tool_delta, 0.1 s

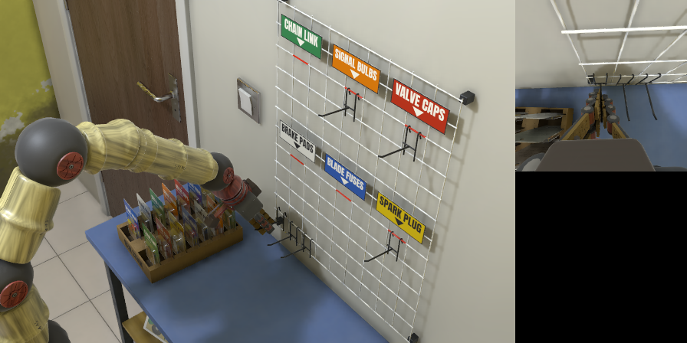R 11 1134 1168, 40 87 30, 61 0 -79, 2. Base. Camera 1249, -1 64 77, 100 1 0

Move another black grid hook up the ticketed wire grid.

R502500491500500500498 B500500500
